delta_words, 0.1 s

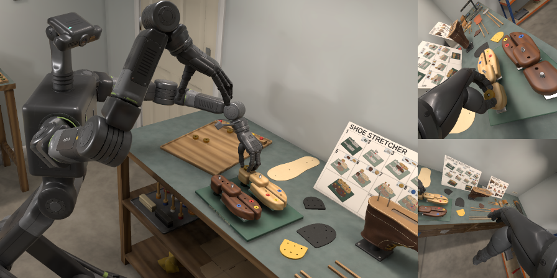R 9 444 1047, 0 100 0, 100 0 5, 96, tips 15 -12 123, 21 106 124, 4 106 125, -13 107 122, -28 104 102. L 199 920 1507, 0 100 0, -68 0 73, 21, tips 20 -28 125, 25 -64 126, 6 -65 126, -10 -43 56, -22 -42 51. Base. Camera 1022, 3 47 88, 100 -6 0

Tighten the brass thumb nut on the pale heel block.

R right 0 L away 2 tipaway 0 open 2t498501500i499498500m500497500r500500500l500500500 B500500500
